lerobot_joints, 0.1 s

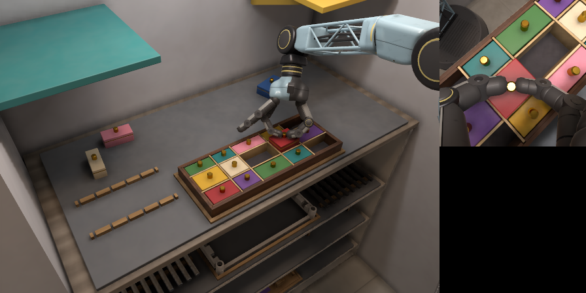R joints 27 38 6 78 20 94 -51, 688 -153 82, -29 54 -79, 90 44 -3, 9, tips 0 -19 156, 30 125 157, 0 13 159, -30 127 155. Torso joints 312. Camera 316 611 793, 46 -58 -67, -78 -63 0
{"j1.pos": 26.5, "j2.pos": 37.6, "j3.pos": 5.6, "j4.pos": 78.3, "j5.pos": 19.8, "j6.pos": 94.3, "j7.pos": -50.8, "grip.pos": 6, "thumb_x.pos": 0.0, "thumb_y.pos": -19.0, "thumb_z.pos": 156.3, "index_x.pos": 30.3, "index_y.pos": 124.5, "index_z.pos": 157.2, "middle_x.pos": 0.0, "middle_y.pos": 12.8, "middle_z.pos": 159.0, "ring_x.pos": -30.3, "ring_y.pos": 126.6, "ring_z.pos": 155.2, "t1.pos": 312.0}

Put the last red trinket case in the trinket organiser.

{"j1.pos": 27.1, "j2.pos": 37.0, "j3.pos": 5.3, "j4.pos": 81.3, "j5.pos": 21.3, "j6.pos": 90.6, "j7.pos": -54.2, "grip.pos": 0, "thumb_x.pos": 0.0, "thumb_y.pos": -9.9, "thumb_z.pos": 152.0, "index_x.pos": 30.3, "index_y.pos": 124.9, "index_z.pos": 157.1, "middle_x.pos": 0.0, "middle_y.pos": -3.5, "middle_z.pos": 149.7, "ring_x.pos": -30.3, "ring_y.pos": 127.7, "ring_z.pos": 154.1, "t1.pos": 312.2}
